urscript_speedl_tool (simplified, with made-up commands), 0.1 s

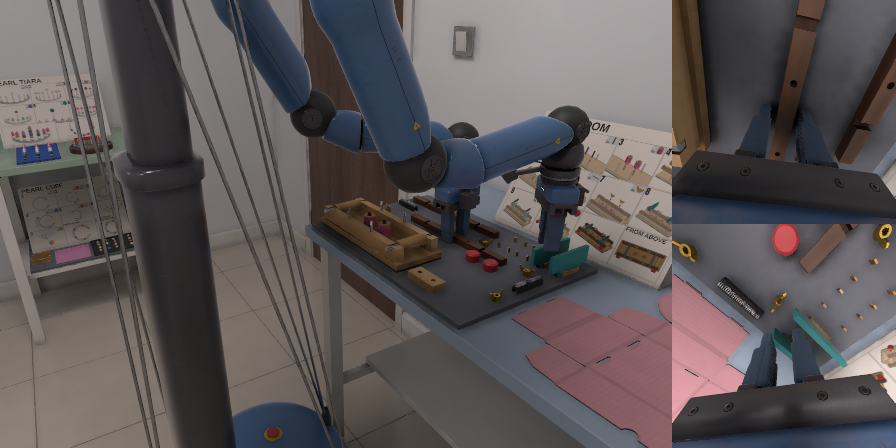R 405 428 904, 0 100 0, 7 0 100, 22. L 262 489 1077, 0 100 0, 86 0 51, 32. Base. Camera 515, -1 39 92, 100 2 0

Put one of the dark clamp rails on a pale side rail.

right: speedl(in_tool([0.000, 0.000, 0.000, 0.00, 0.00, 0.00]), a=5)
right: rq_move(196)
left: speedl(in_tool([0.000, 0.000, 0.000, 0.00, 0.00, 0.00]), a=5)
left: rq_move(254)
set_base([0.000, 0.000, 0.00])
